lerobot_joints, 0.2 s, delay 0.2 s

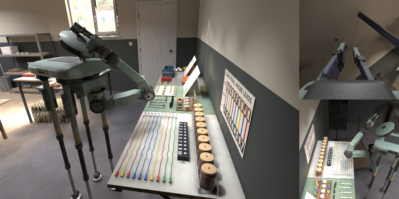R joints -40 93 16 130 -67 2 -43, 288 -128 1518, -41 -59 69, -84 -5 -54, 20. Torso joints 602. Base. Camera 1137 -781 1501, -49 79 -38, 86 51 -3
{"j1.pos": -39.9, "j2.pos": 93.2, "j3.pos": 16.2, "j4.pos": 130.3, "j5.pos": -67.1, "j6.pos": 1.6, "j7.pos": -42.9, "grip.pos": 17, "t1.pos": 601.7, "forward.pos": 0.0, "left.pos": 0.0, "turn_left.pos": 0.0}

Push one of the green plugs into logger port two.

{"j1.pos": -46.2, "j2.pos": 95.9, "j3.pos": 23.5, "j4.pos": 132.0, "j5.pos": -71.7, "j6.pos": -6.7, "j7.pos": -40.8, "grip.pos": 17, "t1.pos": 602.3, "forward.pos": -0.1, "left.pos": 0.0, "turn_left.pos": 0.0}
